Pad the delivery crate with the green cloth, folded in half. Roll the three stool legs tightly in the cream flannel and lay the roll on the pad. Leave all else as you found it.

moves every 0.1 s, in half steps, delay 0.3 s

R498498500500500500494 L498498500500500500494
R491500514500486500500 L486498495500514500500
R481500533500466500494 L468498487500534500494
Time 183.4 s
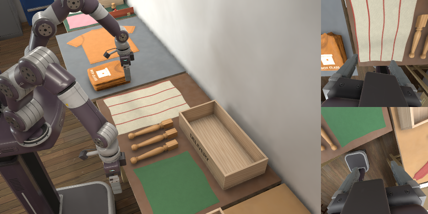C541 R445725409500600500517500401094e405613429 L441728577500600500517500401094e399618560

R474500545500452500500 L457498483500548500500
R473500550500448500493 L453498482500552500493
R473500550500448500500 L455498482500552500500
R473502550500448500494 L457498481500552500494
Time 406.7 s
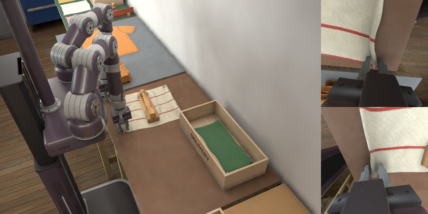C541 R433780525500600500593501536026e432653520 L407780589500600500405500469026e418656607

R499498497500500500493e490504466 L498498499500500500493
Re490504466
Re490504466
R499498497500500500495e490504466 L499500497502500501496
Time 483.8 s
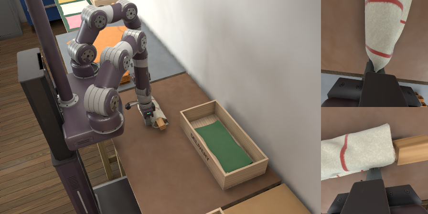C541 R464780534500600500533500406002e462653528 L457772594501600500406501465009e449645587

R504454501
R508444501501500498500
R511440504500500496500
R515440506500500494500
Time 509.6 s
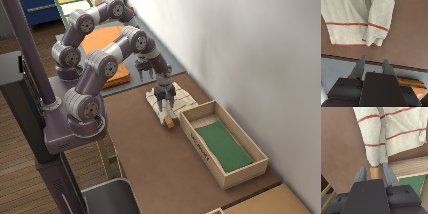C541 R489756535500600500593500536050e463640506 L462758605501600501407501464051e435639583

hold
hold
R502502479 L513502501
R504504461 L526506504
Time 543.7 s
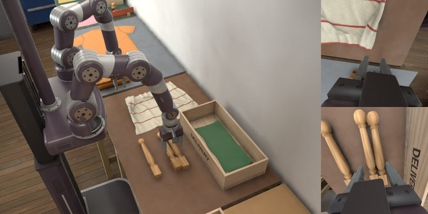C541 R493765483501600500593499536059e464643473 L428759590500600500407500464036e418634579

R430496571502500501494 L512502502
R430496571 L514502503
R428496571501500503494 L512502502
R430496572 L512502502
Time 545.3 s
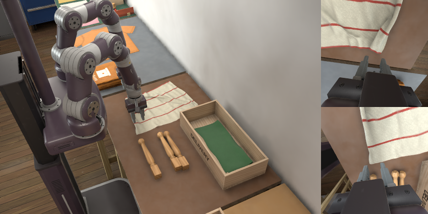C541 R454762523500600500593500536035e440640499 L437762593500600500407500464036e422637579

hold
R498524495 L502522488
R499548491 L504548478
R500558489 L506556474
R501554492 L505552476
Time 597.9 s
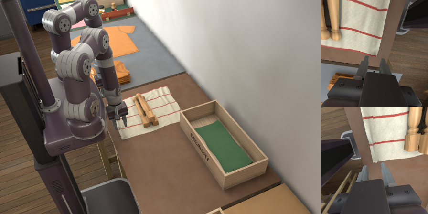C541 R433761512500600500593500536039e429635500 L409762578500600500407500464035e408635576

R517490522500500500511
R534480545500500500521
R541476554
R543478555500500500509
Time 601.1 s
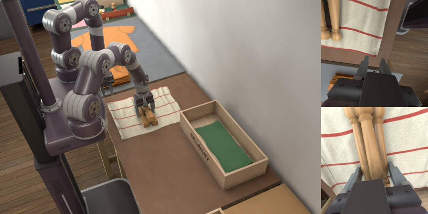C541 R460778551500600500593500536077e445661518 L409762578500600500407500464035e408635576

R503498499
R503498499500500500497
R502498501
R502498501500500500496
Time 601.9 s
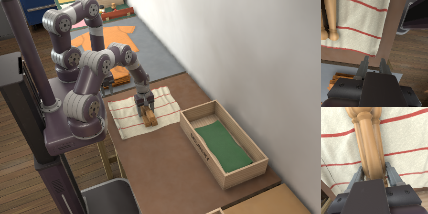C541 R462778552500600500593500536063e446662518 L409762578500600500407500464035e408635576

R499498497501500498460
R499498497501500498460
R499498497500500500460
R499498497500500500460
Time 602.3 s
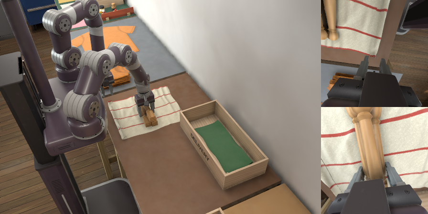C541 R462778552500600500593500536061e446662518 L409762578500600500407500464035e408635576

R499498497500500500460
hold
hold
hold
hold
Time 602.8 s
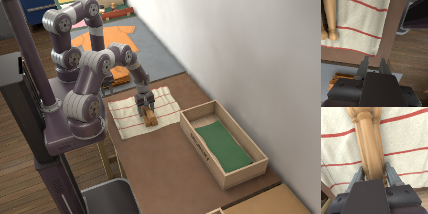C541 R462778552500600500593500536061e446662518 L409762578500600500407500464035e408635576

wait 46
R500500496
hold
hold
hold
hold
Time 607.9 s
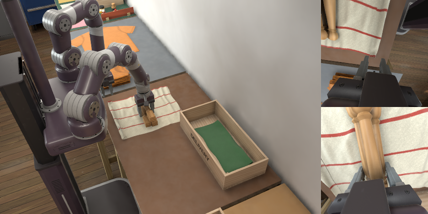C541 R462778552500600500593500536061e446662518 L409762578500600500407500464035e408635576

hold
hold
hold
hold
hold
hold
hold
hold
hold
hold
hold
hold
hold
hold
hold
R499498497500500500500
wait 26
R499494497
R499490497
R498488499
R500486500
R501486498
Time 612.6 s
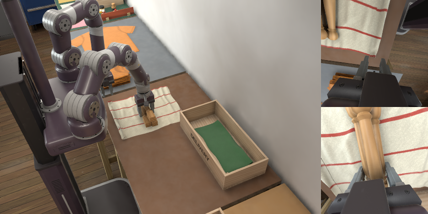C541 R462778551500600500593500536060e446661518 L409762578500600500407500464035e408635576

R499486497
hold
hold
hold
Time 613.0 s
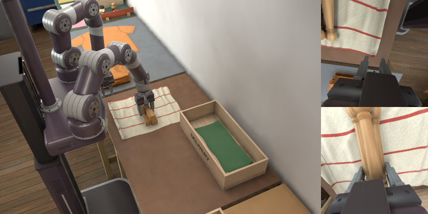C541 R462776552500600500593500536060e446659517 L409762578500600500407500464035e408635576

hold
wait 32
R501502496
R501508496
R500508496
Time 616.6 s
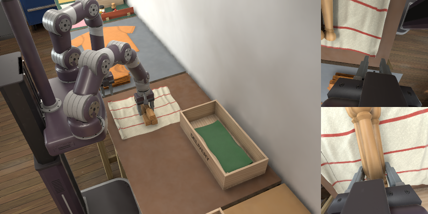C541 R462775552500600500593500536060e446659517 L409762578500600500407500464035e408635576

R500508496
R500506496
R499504497
R499502497
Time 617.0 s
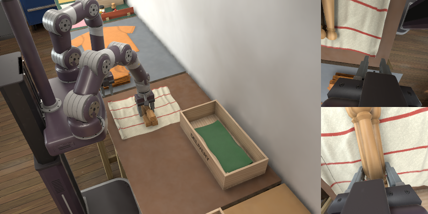C541 R462778551500600500593500536060e446661517 L409762578500600500407500464035e408635576

hold
hold
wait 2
R500500496500500500510
R498498495500500500511
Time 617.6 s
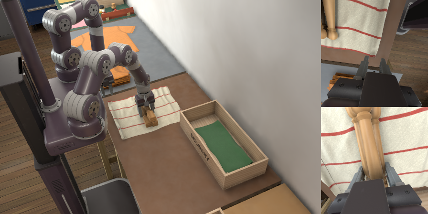C541 R462778551500600500593500536060e446662518 L409762578500600500407500464035e408635576

R499496497
R498494499501500498503
R499484497
R499472497
R499454497
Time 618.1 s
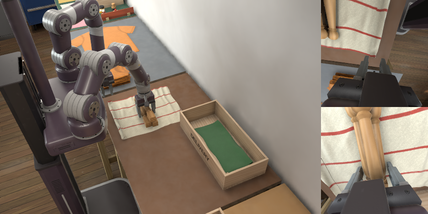C541 R462778551500600500593500536074e446661517 L409762578500600500407500464035e408635576

R499440497
R497432492
R493434484499500502496
R481450467
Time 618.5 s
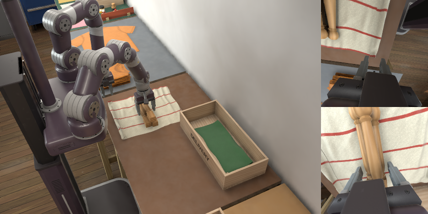C541 R462771551501600500593499536074e445653515 L409762578500600500407500464035e408635576

R466468448500500500492
R455482433
R449492427499500502493
R446500423
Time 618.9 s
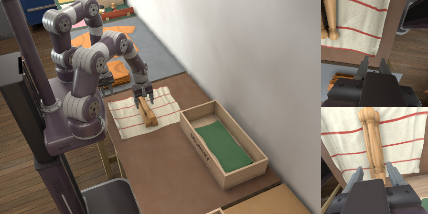C541 R459759546500600501593500536062e442642510 L409762578500600500407500464035e408635576

R443506425497500501492
R443512426
R442514428500500500492
R442516428
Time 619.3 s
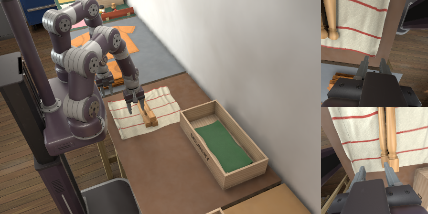C541 R449757531500600501593499536047e437635504 L409762578500600500407500464035e408635576

R447516432499500502500
R467510457
hold
R499500497
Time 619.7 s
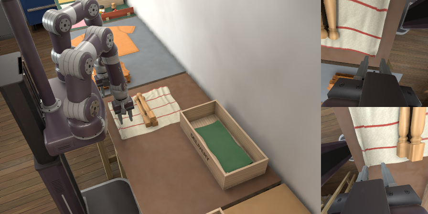C541 R436761516501600501593499536039e431635501 L409762578500600500407500464035e408635576

hold
hold
R495522496 L496522499
R490548492500500500497 L492548499
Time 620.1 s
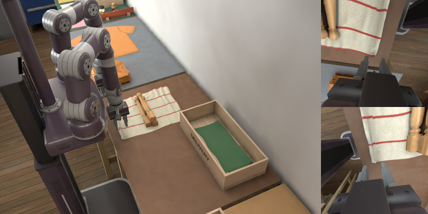C541 R434762513500600500593500536039e430635501 L409762578500600500407500464035e408635576

R488558491 L490556498
R490554494 L492552499
R491544495 L493544497
R494534493 L495532496
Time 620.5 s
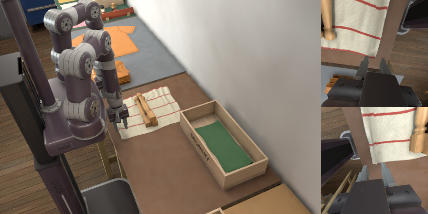C541 R432768512500600500593500536036e430643505 L408769578500600499407500464035e410643580

R498524495 L497520497
R501518498 L499514497
R499516497 L501512498
R498514499 L501512498
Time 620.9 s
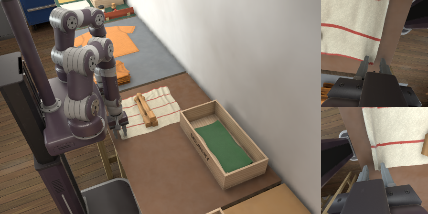C541 R431778511500600500593500536036e430651508 L407778578500600499407500463035e411651583

R499510497
hold
hold
L499506497
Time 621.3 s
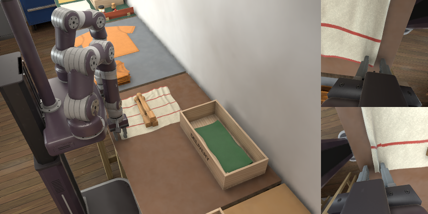C541 R431780511501600500593499536036e430653509 L407780578501600500407501463035e411653583

hold
L501506498499500502500
R501508498 L500506500
R501506498499500502494 L500506500499500502495
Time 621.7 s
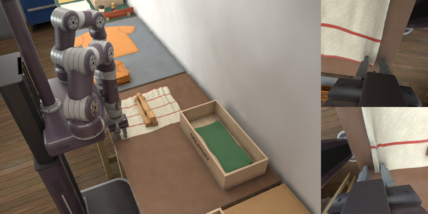C541 R431780511501600501593499536036e430653509 L407780577501600500407501464035e411653583

R501504498 L502506501
R503504499499500504495 L504506501499500502496
R504504500 L506506502
R506504500499498502495 L506506502499500502495
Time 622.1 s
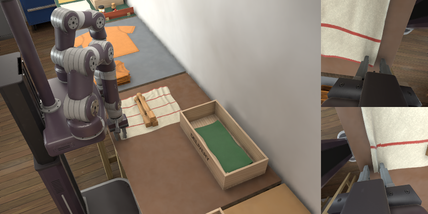C541 R431780511501600501593498536030e430653509 L407780578501600501407501464029e411653583

R508504501 L506506502
R507504498500500500495 L506506502499500502494
R506504500 L507506503
R506504500499500502496 L508506501500500500495
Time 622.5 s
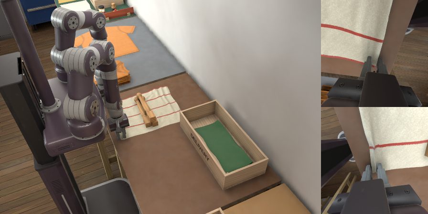C541 R432780511500600500593500536020e431653509 L408780578501600500407501464020e412653583

R508504501 L508504501
R506504500500500500497 L506504502500500500497
R506506500 L507504503
R508506501500500500495 L507504503
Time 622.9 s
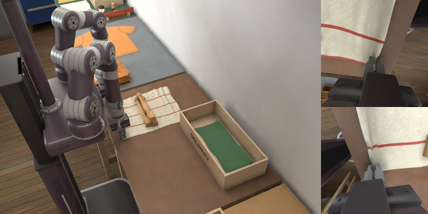C541 R433780512500600500593500536010e432653508 L409780578501600500407501464010e413653582

R508506501 L508504501
R508506501 L508504501500500500495
L506504502
hold
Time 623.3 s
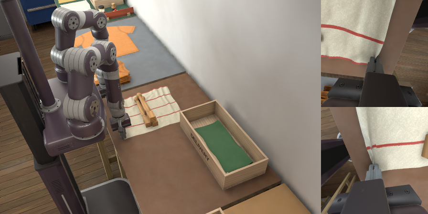C541 R434780512500600500593500536003e433653508 L410780579500600500407500464005e413653582

hold
hold
hold
hold
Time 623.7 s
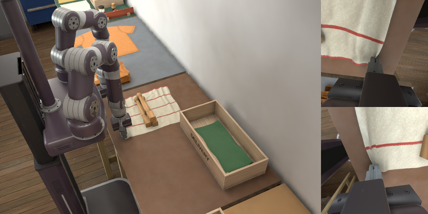C541 R434780512500600500593500536003e433653508 L410780579500600500407500464002e414653582

hold
hold
hold
hold
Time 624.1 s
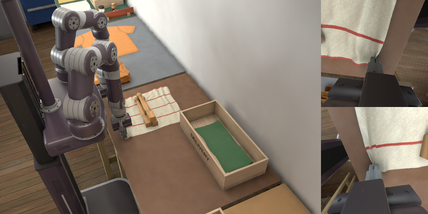C541 R434780512500600500593500536003e433653508 L410780579500600500407501464002e414653582

hold
R503506499
hold
hold
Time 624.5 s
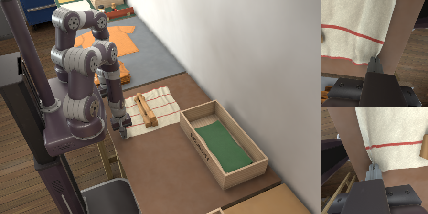C541 R434780512500600500593500536003e433653508 L410780579500600500407501464002e414653582

hold
hold
hold
hold
R504500500 L504502501
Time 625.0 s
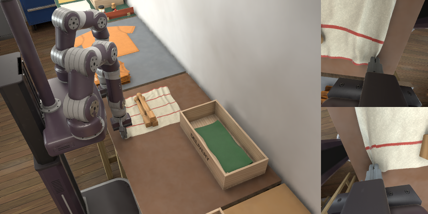C541 R435780512500600500593500536003e434653508 L410780579500600500407501464002e414653582

R516480504 L515482506
R527456508 L528458511
R535442509 L534442511
R538440508 L536442512
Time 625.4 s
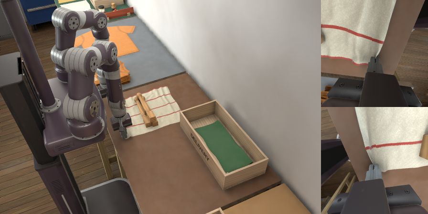C541 R435780512500600500593500536003e434651507 L411779579500600500407500464002e414651581

R546442514 L539444515
R554444521 L545444517
R560450521 L552448520
R566456523498500499500 L562454522
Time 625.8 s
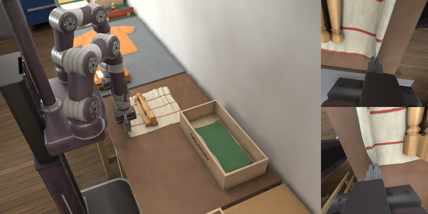C541 R443768515500600501593500536003e439640503 L419768583500600501407501464002e415640577

R572466524 L568466524
R575478527 L572476525
R575490527 L574488526
R572500525 L572500525
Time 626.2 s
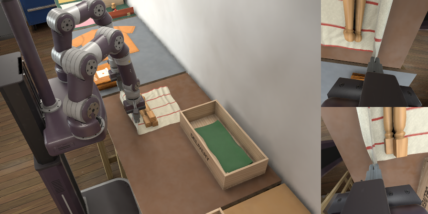C541 R457757521499600500593500536003e445634499 L431758587500600501407500464002e417633574

R566512523 L566512523
R558522522 L559522520
R545532517 L545532517
R532536512 L530540511
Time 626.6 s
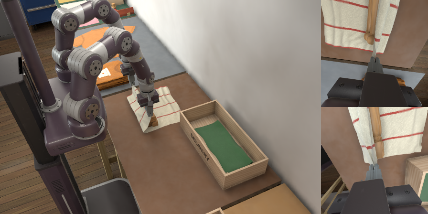C541 R473756527499600500593501536003e453639500 L447756594500600500407500464002e425637575

R516532504 L515546506
R504526500 L506548500
R499522497 L501548498
R500518500501500498510 L498544499501500498511
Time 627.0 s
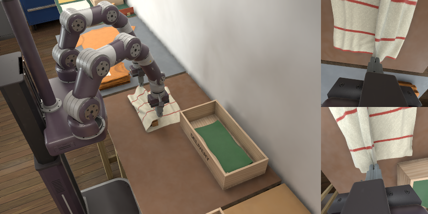C541 R482763530499600499593501536003e458647503 L456764597500600500407500464002e431646578

R506510502 L504526501
R508502501500500500512 L508508501500500500512
R512500502 L510498502
R514504503500500500506 L510496502500500500506
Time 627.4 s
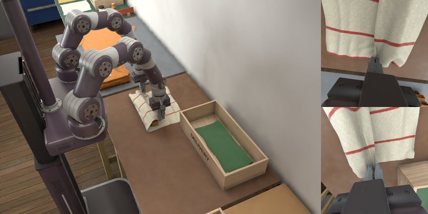C541 R482768531500600500593500536013e459650504 L456775597500600500407500464013e433654580

R514516503 L510498502
R517528506501500498504 L507498503501500498504
R519536507 L506498502
R518534505 L506498500
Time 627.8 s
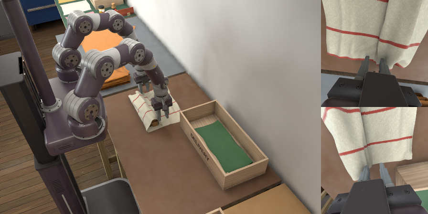C541 R485769532500600499593500536031e461653504 L459775598500600500407500464031e434655580

R510520502
R504506500
hold
hold
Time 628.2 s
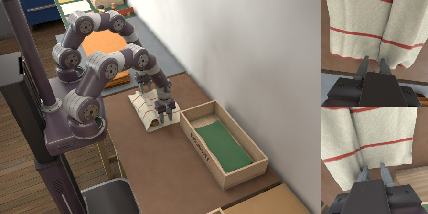C541 R489777533500600499593500536035e463660506 L461775599501600500407500464035e435655580

hold
R506472502 L508480501
R515450506 L520462503
R532450512 L537458510
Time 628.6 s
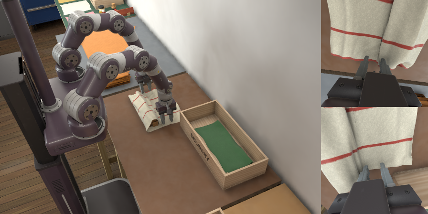C541 R489777533500600500593500536035e464660506 L461775599501600500407501464035e435655580

R549460517 L554466516
R564468523 L571472523
R570474525 L578474526
R570476525 L580474526
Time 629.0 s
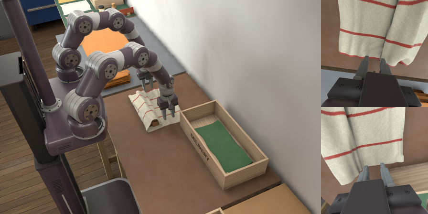C541 R495768536501600500593499536035e465656505 L467768601501600500407501464035e436652579

R564476523 L572476524
R538482512 L543484512
R512492502 L514492503
hold
